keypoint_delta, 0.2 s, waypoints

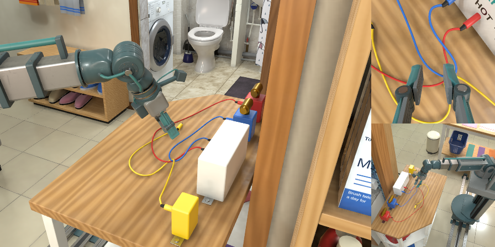R -34 473 763, 38 90 22, 51 -1 -86, 26. Base. Camera 575, 1 51 86, 100 -2 0

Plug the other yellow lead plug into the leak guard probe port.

R518507560461500519486501541 B500500500
